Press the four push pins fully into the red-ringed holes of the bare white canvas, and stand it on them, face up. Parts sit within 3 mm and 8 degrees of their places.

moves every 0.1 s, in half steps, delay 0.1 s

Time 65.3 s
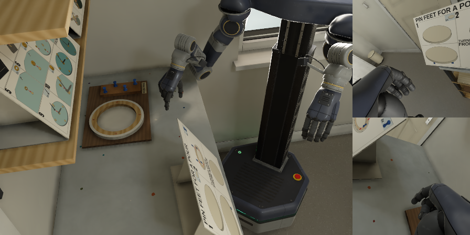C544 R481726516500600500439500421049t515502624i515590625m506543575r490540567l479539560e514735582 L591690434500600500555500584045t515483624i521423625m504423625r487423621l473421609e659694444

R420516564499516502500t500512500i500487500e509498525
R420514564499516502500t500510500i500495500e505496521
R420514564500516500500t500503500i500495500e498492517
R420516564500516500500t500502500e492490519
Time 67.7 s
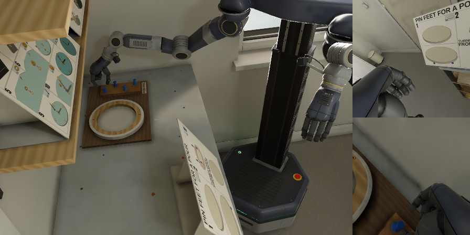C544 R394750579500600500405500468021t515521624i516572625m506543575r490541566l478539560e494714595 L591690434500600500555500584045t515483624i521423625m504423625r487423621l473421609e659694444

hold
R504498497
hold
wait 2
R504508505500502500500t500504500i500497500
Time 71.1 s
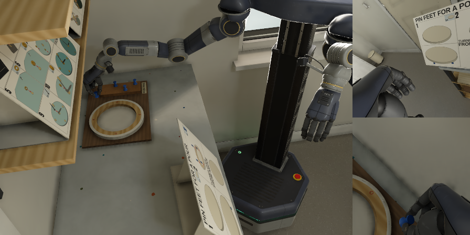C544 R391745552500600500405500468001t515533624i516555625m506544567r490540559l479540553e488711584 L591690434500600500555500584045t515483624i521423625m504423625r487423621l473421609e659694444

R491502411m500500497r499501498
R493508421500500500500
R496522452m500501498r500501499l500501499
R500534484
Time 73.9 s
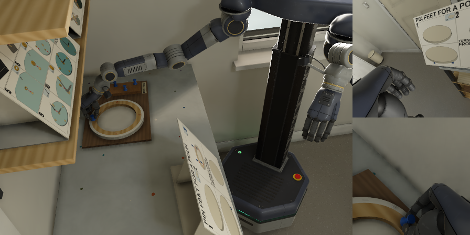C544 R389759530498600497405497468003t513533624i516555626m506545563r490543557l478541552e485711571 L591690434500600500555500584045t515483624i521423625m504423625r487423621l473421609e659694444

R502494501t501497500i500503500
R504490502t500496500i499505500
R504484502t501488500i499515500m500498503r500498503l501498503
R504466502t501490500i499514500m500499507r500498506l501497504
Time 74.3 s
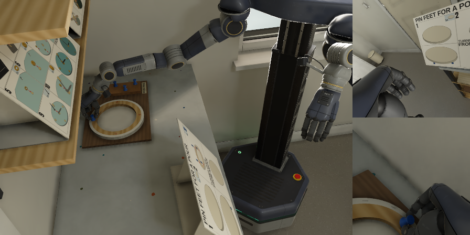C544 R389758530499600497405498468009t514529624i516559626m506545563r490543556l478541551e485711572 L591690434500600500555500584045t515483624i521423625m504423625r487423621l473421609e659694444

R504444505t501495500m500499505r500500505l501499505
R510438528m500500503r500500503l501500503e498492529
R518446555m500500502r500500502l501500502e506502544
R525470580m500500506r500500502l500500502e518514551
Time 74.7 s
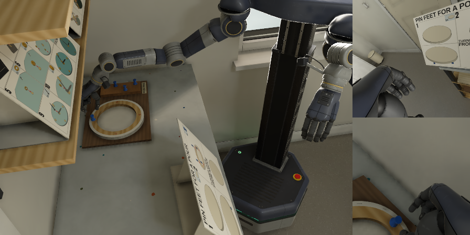C544 R390747534499600497405498469022t515521624i515572626m506543569r490541562l479539556e485710575 L591690434500600500555500584045t515483624i521423625m504423625r487423621l473421609e659694444

R529490593501500498500m500500502r500500502l500500502
R531498599m500500502r500500502
R531500599503498499500m500500502l500500502
R532500597r500499501
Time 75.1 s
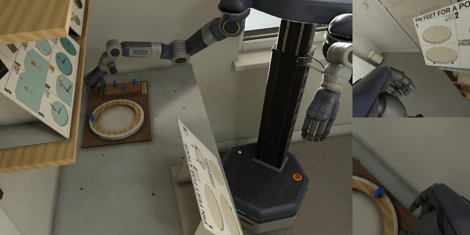C544 R396745555499600498405498469022t515521624i515572626m506543572r490541565l478539558e491714586 L591690434500600500555500584045t515483624i521423625m504423625r487423621l473421609e659694444

R532500597503500499500r500499501
R533500599l501500500
R531500599m500501500e528506540
R529504593501500498500
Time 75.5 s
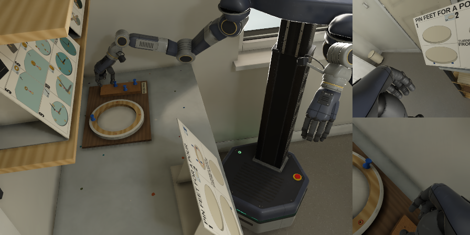C544 R402745576499600499405499468021t515521624i515572626m506543574r490540566l479539560e498719595 L591690434500600500555500584045t515483624i521423625m504423625r487423621l473421609e659694444

R528510583
R519524553
R508536523503500499500
R503526506
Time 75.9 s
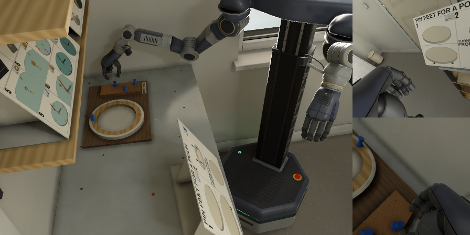C544 R406749591500600500405500468022t515521624i515572626m506544574r490540566l479539559e504720601 L591690434500600500555500584045t515483624i521423625m504423625r487423621l473421609e659694444

R502508501
hold
hold
R503514499497500501500t500504500i500494500
R503532499t500505500
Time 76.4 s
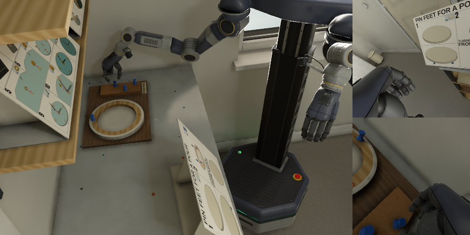C544 R406752591500600501405500468022t515521624i515572626m506544574r490540566l479539559e504721600 L591690434500600500555500584045t515483624i521423625m504423625r487423621l473421609e659694444

R503534499i500493499
R502524501t500504500i500493500
R502512501t500504500
Rt500504500i500495500
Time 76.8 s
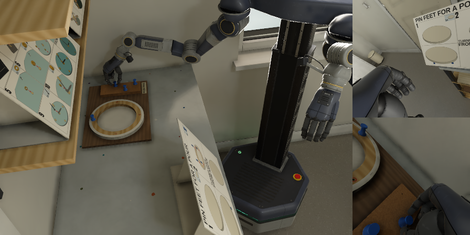C544 R406758591500600500405500468013t515526624i515565625m506544574r490540566l479539559e505723599 L591690434500600500555500584045t515483624i521423625m504423625r487423621l473421609e659694444

R503498499t500504500i501493500
Rt500504500i501494500
Rt500504500i501494500
Rt500504500i501493499
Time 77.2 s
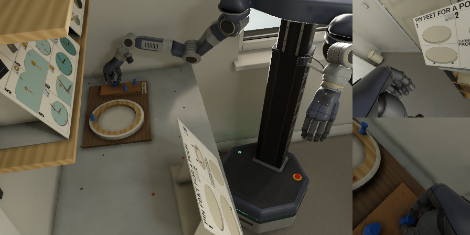C544 R406759591500600500405500468004t515531624i516557626m506544574r490540566l479539559e506723599 L591690434500600500555500584045t515483624i521423625m504423625r487423621l473421609e659694444

Rt500502500i500496499
Rt501506498i501493497m500500498r500500499l500500499
Rt501509497i502491496m500500497r500500497l500500497
Rm500500497l501500497
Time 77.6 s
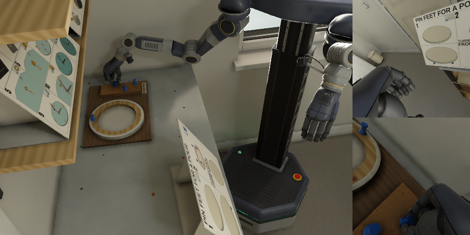C544 R406759591500600500405500468002t515532625i516555626m506544574r490540565l479539559e506723599 L591690434500600500555500584045t515483624i521423625m504423625r487423621l473421609e659694444

Rt501510497i502490497m500500497r500500497
Ri501490497m500500497r500500497l501501498
R502496501m500500497l500500498
R502486501t501509498m500500497r500500497l500500498
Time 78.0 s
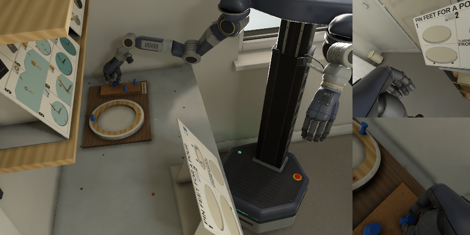C544 R406759591500600500405500468001t515533624i517555626m506544569r490540562l479539556e506723599 L591690434500600500555500584045t515483624i521423625m504423625r487423621l473421609e659694444

R502470501m500500497l500500498
R503452499m500500497r500501497l500501498
R504442493e491484513
R508448464m500500497l500501498
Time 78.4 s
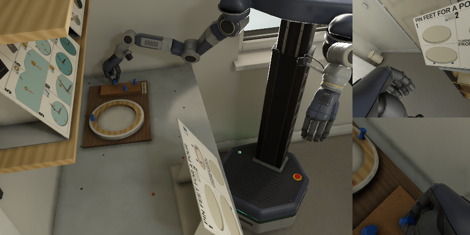C544 R406753591500600500405500468002t515533624i516554626m507544566r490540559l479540553e505722600 L591690434500600500555500584045t515483624i521423625m504423625r487423621l473421609e659694444

R511462433
R513480414m500501498r500501499l500501499
R513494405
R515498401
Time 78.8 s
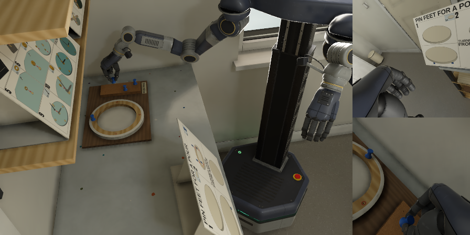C544 R408745578500600500405500468002t515533624i516554626m507544563r490541557l478541551e503722598 L591690434500600500555500584045t515483624i521423625m504423625r487423621l473421609e659694444

R516496404r499501499
R516498404
R514498403e487502473
R514498403e483498473
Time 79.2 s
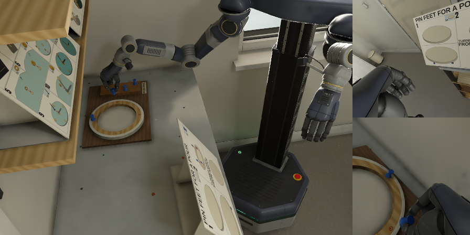C544 R411745557500600500405500468002t515533624i516554626m507545562r490542556l478542551e502724591 L591690434500600500555500584045t515483624i521423625m504423625r487423621l473421609e659694444

R514496403e481496467
R515496401
R514496403
R516498404
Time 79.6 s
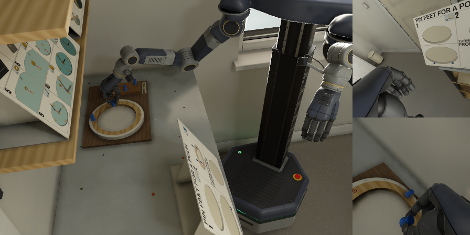C544 R414744535500600500405500468002t515533624i516554626m507545562r490542556l478542551e499724584 L591690434500600500555500584045t515483624i521423625m504423625r487423621l473421609e659694444

R515498406
R513502409
R512510420
R509524450
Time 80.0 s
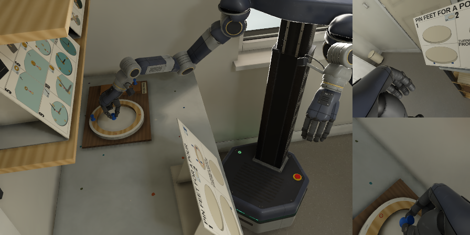C544 R417745514500600500405500468002t515533624i516554626m507545562r490542556l478542551e494722574 L591690434500600500555500584045t515483624i521423625m504423625r487423621l473421609e659694444

R506534481e504504493
R504526497
hold
hold
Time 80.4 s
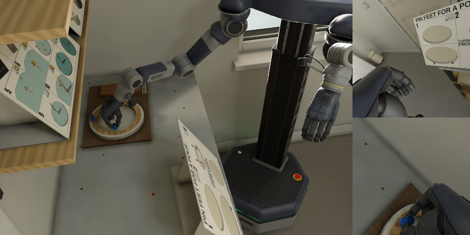C544 R418751507500600500405500468002t515533624i516554626m507545562r490542556l478542551e495722571 L591690434500600500555500584045t515483624i521423625m504423625r487423621l473421609e659694444

hold
R499508502496500500500t502510497i501491497r500501500
R496518503494500499500
R498520504496500500500
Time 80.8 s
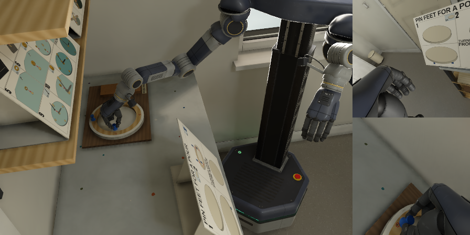C544 R418751507500600498405499468002t515533624i516554626m507545562r490542556l478542551e495723571 L591690434500600500555500584045t515483624i521423625m504423625r487423621l473421609e659694444

R502516501
R502514501
R502512501
R504514502
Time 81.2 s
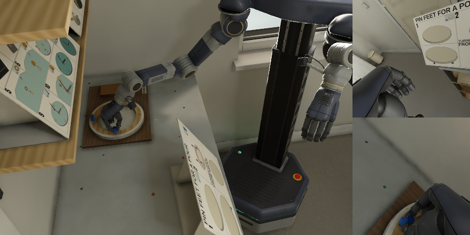C544 R417756507500600497405499468002t515533624i516555626m507545562r490543556l478542551e497724571 L591690434500600500555500584045t515483624i521423625m504423625r487423621l473421609e659694444

R504520502
R504526502
R504530502
R505534503
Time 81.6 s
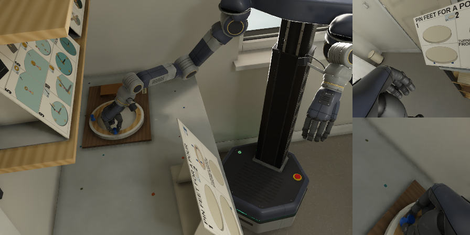C544 R418758507499600496405498468002t515533624i516555626m507545562r490543556l478542551e498725571 L591690434500600500555500584045t515483624i521423625m504423625r487423621l473421609e659694444

R505534503
Rt500507498m500500501
hold
Rm500499502r500499501l501500501
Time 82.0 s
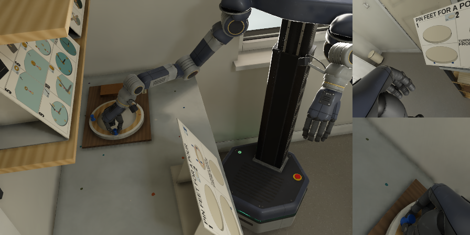C544 R418759507498600496405497468002t515533624i516555626m507545563r490543556l478542551e498725571 L592690434500600500555500584045t515483624i521423625m504423625r487423621l473421609e659694444

hold
R504526505t500506499i501494498
R503514504t500502500i500498500m500501499r500501500l500500499
R502500501t500499500i500501500r500501499
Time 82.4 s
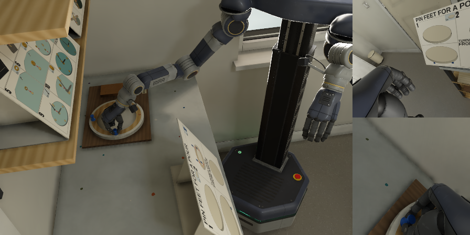C544 R418759507499600496405497468002t515532624i516554626m507544564r490542557l479542552e498725571 L592690434500600500555500584045t515483624i521423625m504423625r487423621l473421609e659694444

R500496500t500498500i500502500
R502494501t500497499i499503499
R504492502t500496500i499505500
R503486504t500489500i499516500m500499504r500500503l500500503
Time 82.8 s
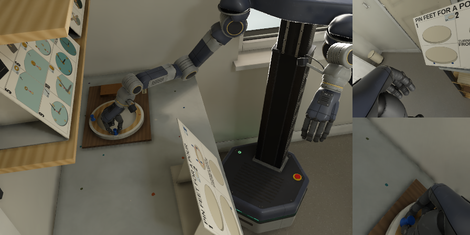C544 R418759507500600497405499468007t515529624i516556626m507545563r490543556l478542551e498725571 L591690434500600500555500584045t515483624i521423625m504423625r487423621l473421609e659694444

R502464501i499515500m500500504r500500504l500499503
R502442505t500495500m500499507r500499503l501498506e479480505
R502440530m500500504r500497504
R502448560t500501500r500498505l500500503
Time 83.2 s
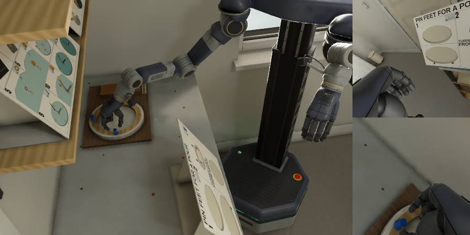C544 R418750508500600497405499468023t515520624i515572626m507544569r490542560l478540556e496723571 L591690434500600500555500584045t515483624i521423625m504423625r487423621l473421609e659694444

R504470584501500498500m500500502l500500502
R506490599r500500502
R506498606502500501500m499500502r500500502
R507500604m499500502l501500501
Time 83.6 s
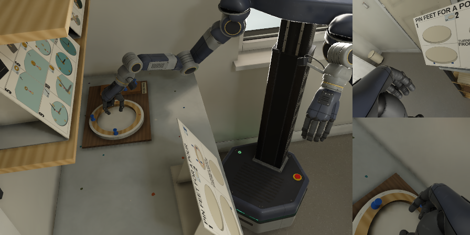C544 R418745527500600497405499468023t515521624i515572626m507544572r490540565l478540559e499725579 L591690434500600500555500584045t515483624i521423625m504423625r487423621l473421609e659694444

R506500603503500499500m500500502e527510542
R505498605e523504542
R505500605m500500501
R506500603l500499500
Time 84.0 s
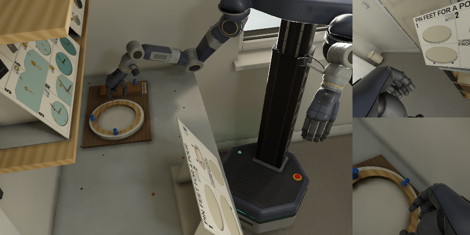C544 R419745550500600498405499468023t515521624i515573626m506544574r490540566l479540559e505728589 L591690434500600500555500584045t515483624i521423625m504423625r487423621l473421609e659694444

R507498604503500499500
R507500604
R505504600502500501500
R504510589e513504509
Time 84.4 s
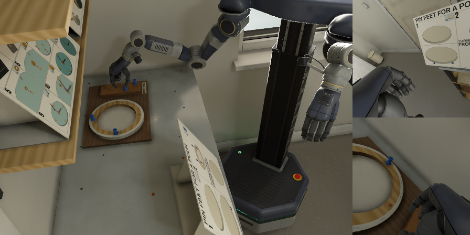C544 R419745572500600500405500468022t515521624i515573626m506544574r490540566l479539559e511728595 L591690434500600500555500584045t515483624i521423625m504423625r487423621l473421609e659694444

R504526556e513508498
R503538524e514510491
R503526506
hold
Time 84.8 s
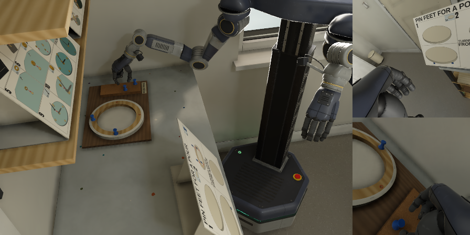C544 R420751583500600499405500468022t515521624i515573626m506544574r490540566l479539559e514730595 L591690434500600500555500584045t515483624i521423625m504423625r487423621l473421609e659694444

R502500501
hold
R502502501t500504500i500495500
R502516501i500494500
R503532499501500498500t500504500i500494500
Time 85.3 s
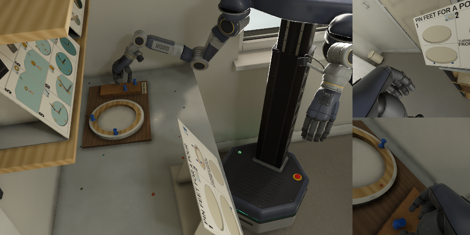C544 R420752583500600500405500468021t515522624i515572626m506544574r490540566l479539559e515730595 L591690434500600500555500584045t515483624i521423625m504423625r487423621l473421609e659694444

R503532499t500504500i500494499
R502524501i500494500
R502514501t500503500i500495500
Rt500504500i500495500
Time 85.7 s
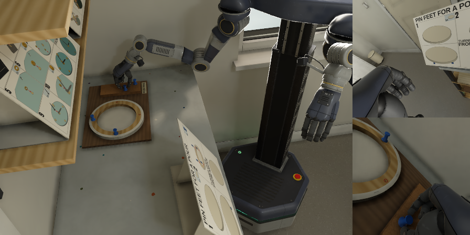C544 R420758583501600500405501468012t515527624i515564625m506544574r490540566l479539559e516732594 L591690434500600500555500584045t515483624i521423625m504423625r487423621l473421609e659694444

Rt500504500i501494500
Rt500504500i501495500
Rt500504500i501495500
Rt500504500i501494500
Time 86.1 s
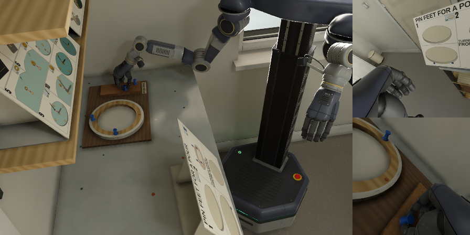C544 R420759583501600500405501468005t515531624i516557626m506544574r490540566l479539559e516732594 L591690434500600500555500584045t515483624i521423625m504423625r487423621l473421609e659694444

Rt500501500i500497500
Rt500504499i500494498m500500499r500500499
Rt501509497i501491495m500500497r500500497l501500497
Ri501494497
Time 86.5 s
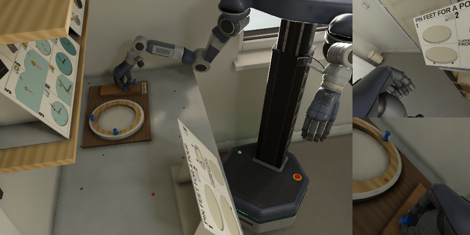C544 R420759583500600500405500468003t515531625i516554626m506544574r490540566l479539559e516732594 L591690434500600500555500584045t515483624i521423625m504423625r487423621l473421609e659694444

Ri501493496m500500497r500500497
Rm500500497r500500497l501500497
R502496501t500507498m500500497r500500497
R502484501
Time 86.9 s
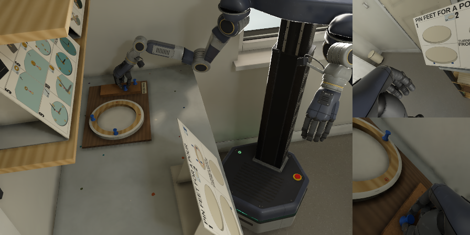C544 R420759583501600500405501468001t515534624i516555625m506544570r490540562l479539556e516732594 L591690434500600500555500584045t515483624i521423625m504423625r487423621l473421609e659694444

R500466500m500500497r500500497l500500498
R498446495
R497436485
R486448454m500500497r500501498l500501499
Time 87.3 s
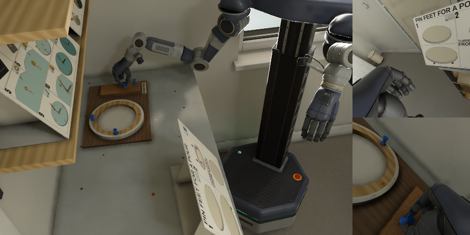C544 R419753582500600500405501468001t515534624i516555625m506544567r490540559l479539553e514731595 L591690434500600500555500584045t515483624i521423625m504423625r487423621l473421609e659694444

R476470423e465484490
R470488409e464486483
R471502414501500503500m500501498r499501499l500501499e469490477
R481522442
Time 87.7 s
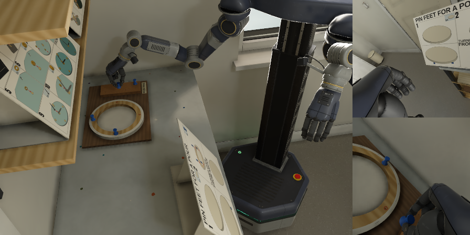C544 R415745568501600500405501468001t515534624i516555625m506544564r491541557l479540552e507727592 L591690434500600500555500584045t515483624i521423625m504423625r487423621l473421609e659694444

R494536474
R501526494r500502499l500501499
R504508502
hold
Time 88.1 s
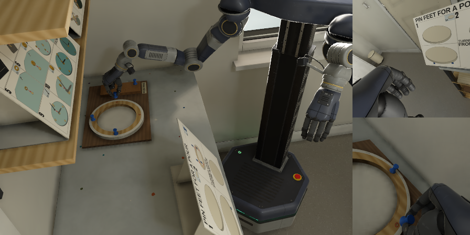C544 R412751559500600501405500468002t515534624i516555625m506545563r490542556l478541551e506728589 L591690434500600500555500584045t515483624i521423625m504423625r487423621l473421609e659694444

hold
R501510503497500496500
R499520502497500494500
R499520502497500496500
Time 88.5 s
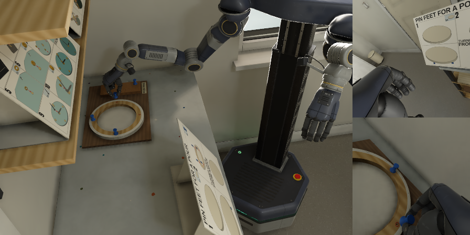C544 R412752560501600500405501468002t515534624i516555625m506545563r490543556l478542551e506728589 L591690434500600500555500584045t515483624i521423625m504423625r487423621l473421609e659694444

R502516501
R504514500
R502512501
R502514501
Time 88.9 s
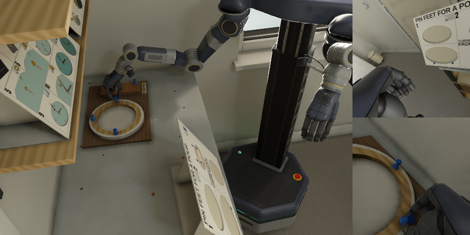C544 R412756560502600499405502468002t515534624i516555625m506545563r490543556l478542551e506728588 L591690434500600500555500584045t515483624i521423625m504423625r487423621l473421609e659694444

R504518500
R504524500
R506528501
R506534501
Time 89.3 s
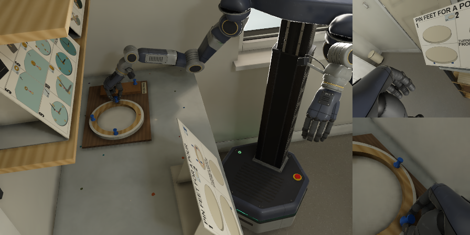C544 R412758560501600499405501468002t514533624i516555625m506545563r490543556l478542551e507729588 L591690434500600500555500584045t515483624i521423625m504423625r487423621l473421609e659694444

R506538501t502505499i501494498m500499501l500500501
R507534499
Rm500499502r500500502l501500502
hold
